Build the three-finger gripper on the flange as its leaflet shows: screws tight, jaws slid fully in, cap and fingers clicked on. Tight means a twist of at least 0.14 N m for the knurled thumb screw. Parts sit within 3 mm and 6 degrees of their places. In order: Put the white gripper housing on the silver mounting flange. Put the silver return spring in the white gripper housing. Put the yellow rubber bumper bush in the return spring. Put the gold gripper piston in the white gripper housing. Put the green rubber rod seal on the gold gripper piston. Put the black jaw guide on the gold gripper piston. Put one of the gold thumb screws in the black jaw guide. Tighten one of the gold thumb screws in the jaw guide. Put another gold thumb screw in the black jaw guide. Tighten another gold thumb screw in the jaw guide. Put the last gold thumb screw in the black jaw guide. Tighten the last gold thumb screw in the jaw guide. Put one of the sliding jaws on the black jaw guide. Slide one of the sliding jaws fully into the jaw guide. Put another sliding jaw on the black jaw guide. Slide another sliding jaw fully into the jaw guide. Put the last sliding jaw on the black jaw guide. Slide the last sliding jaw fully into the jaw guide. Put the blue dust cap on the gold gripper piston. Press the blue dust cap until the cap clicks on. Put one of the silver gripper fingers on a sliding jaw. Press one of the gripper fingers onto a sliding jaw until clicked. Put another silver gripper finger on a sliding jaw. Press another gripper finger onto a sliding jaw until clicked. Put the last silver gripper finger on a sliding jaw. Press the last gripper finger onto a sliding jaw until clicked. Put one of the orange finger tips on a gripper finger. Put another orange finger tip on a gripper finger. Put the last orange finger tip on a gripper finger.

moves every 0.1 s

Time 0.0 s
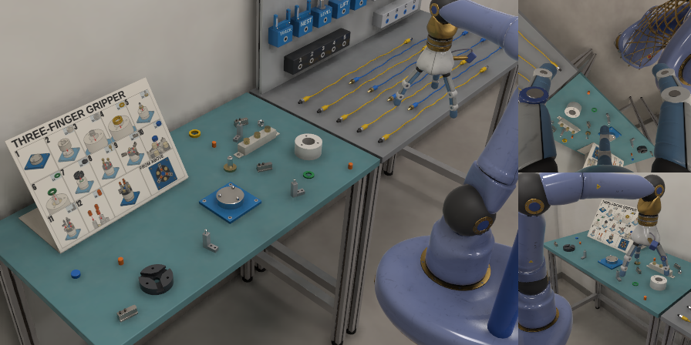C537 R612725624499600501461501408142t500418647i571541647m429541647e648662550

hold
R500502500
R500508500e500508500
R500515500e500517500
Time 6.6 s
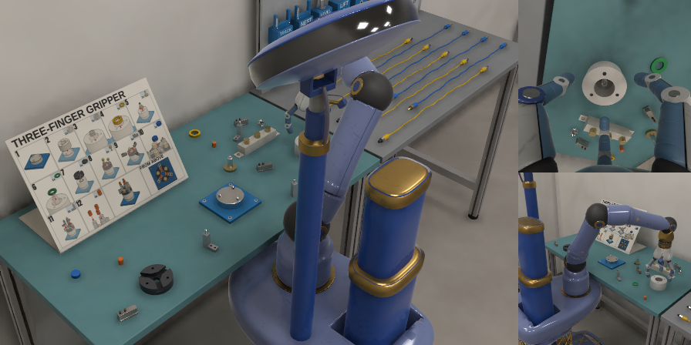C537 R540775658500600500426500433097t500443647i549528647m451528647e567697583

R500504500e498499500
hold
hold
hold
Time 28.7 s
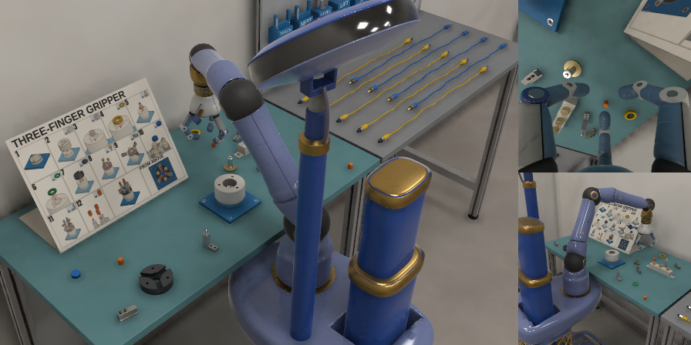C537 R467771647500600501426499567045t500467638i525515632m475515632e492695570

R491507528t500500498i499500500m501499500
R491507528t500499499i501501500m499500500
R490507528t500501498
R490508527501499500500
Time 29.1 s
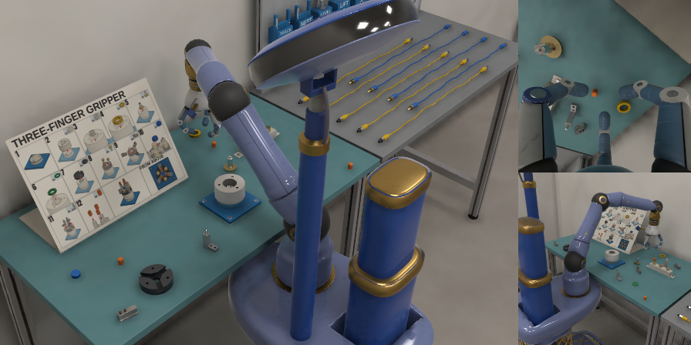C537 R462774659500600501426499567047t500467635i526515633m474515632e486703581

R490508527
R490508527
R491509527
R491510525
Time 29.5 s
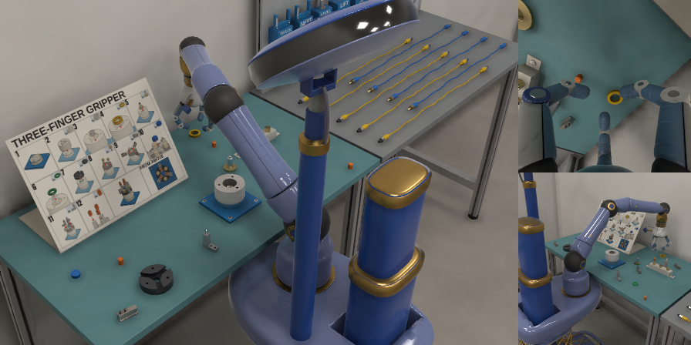C537 R458777671501600501425500566047t500469633i527516633m473515632e482712593

R492510522
R493510519
R495509514
R497508509
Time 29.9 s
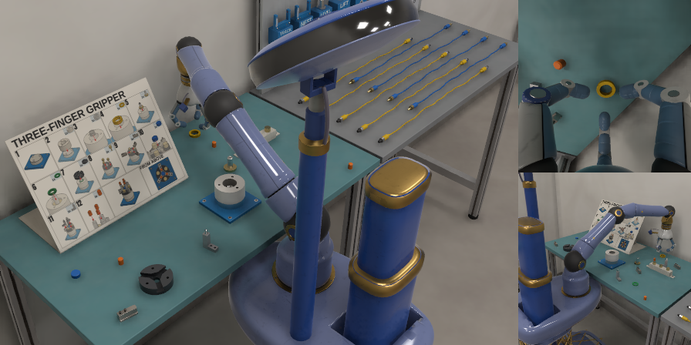C537 R455782679500600501425499566047t500469633i527516633m473515632e482721602

R499506505
R499504502
R499503500
R500501499500499500500
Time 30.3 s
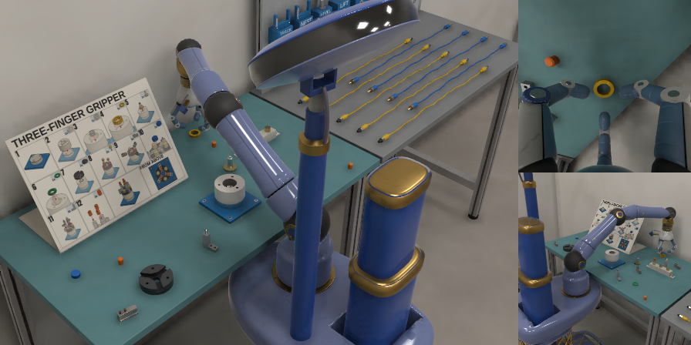C537 R454784680500600502425499566047t500469633i527516633m473515632e482722603

hold
R500500500
hold
R500503500
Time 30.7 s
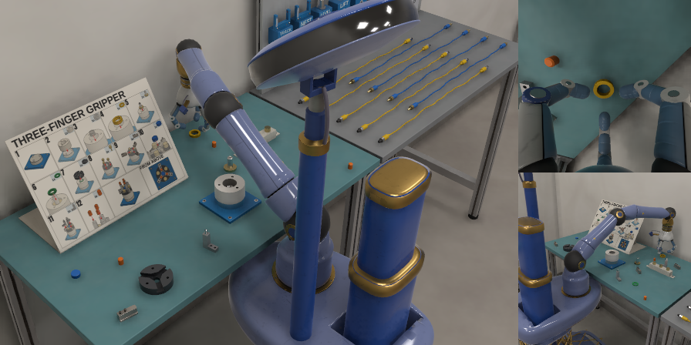C537 R454784680500600502425499566047t500469633i527516633m473515632e482722603

R501509500
R501513500499501501500e496504499
R500513500
R501510500500500500500
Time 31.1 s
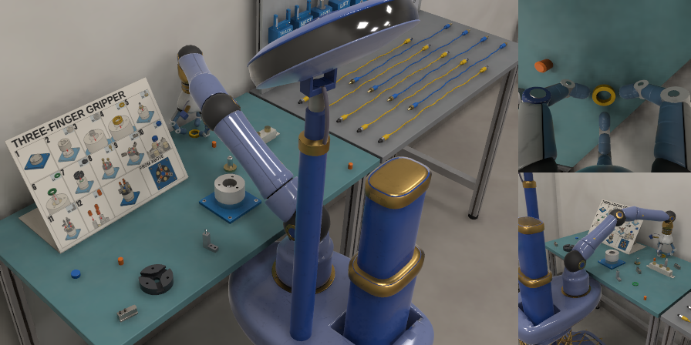C537 R455790680499600501425499566047t500469633i527516633m473515632e480723603

R501508500
R500505500
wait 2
R500500500t500501500i498499500m502499500
Rt500504500i496497500m504498500
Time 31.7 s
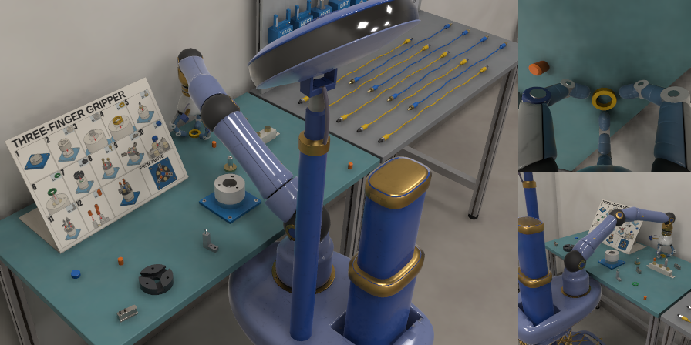C537 R455791680500600501425499566046t500469633i527516633m473515632e480724603

hold
Ri496497500m504498500
Rt500505500i495498500m504498500
Rt500505500i495498500m504498500
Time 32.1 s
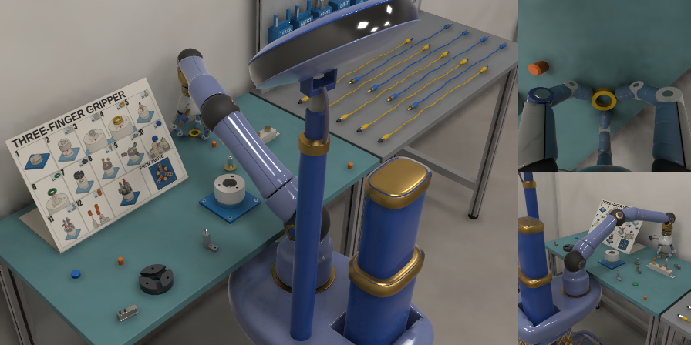C537 R455791680500600501425499566036t500473633i522512633m478513632e480724603

Ri495498500m504498500
Rt500498500i499500500m500499500
Rt500500499i497498498m502498499
Ri498498498
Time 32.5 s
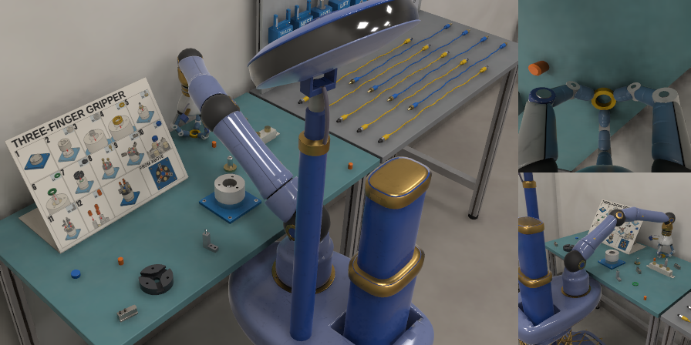C537 R455791680500600501425499566032t500475633i519511633m479511633e480724603

Rt500503499i497498498m504498498
hold
Rt500502499m503499499
Ri497499499
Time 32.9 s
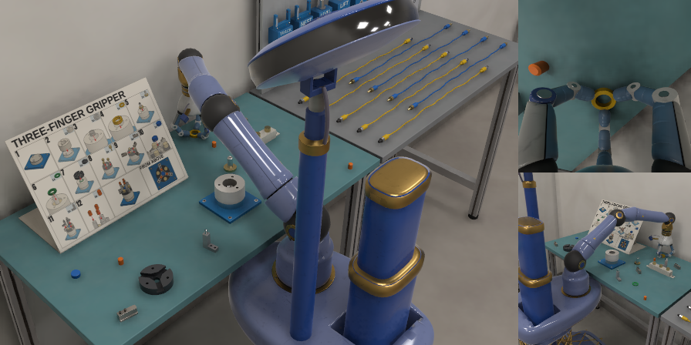C537 R455791680500600501425499566030t500476632i519511632m480511632e480724603

hold
hold
R500495500
R501490499
